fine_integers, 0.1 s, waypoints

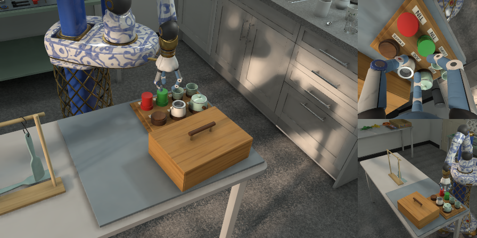R 328 -190 148, 0 0 -100, 49 87 0, 46, tips 0 -30 147, 27 16 147, -27 16 147. Base. Camera 600 -1364 979, -13 75 -64, 97 22 6
32765,-19021,14796,-8002,-30328,3,4571,0,-3037,14685,2680,1553,14676,-2696,1573,14684,0,0,0

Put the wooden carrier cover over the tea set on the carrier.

36305,-23079,16174,-12397,-28812,-9,3706,0,-2937,14685,2581,1453,14676,-2596,1473,14684,44,74,6
